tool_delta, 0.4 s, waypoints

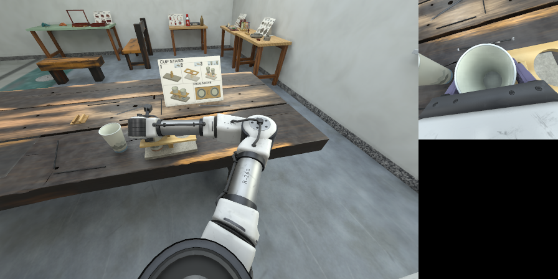R -260 456 536, -17 68 71, 97 0 23, 88. Base. Camera 563, 0 68 73, 100 0 0

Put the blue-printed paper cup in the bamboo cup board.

R498500495 B500500500
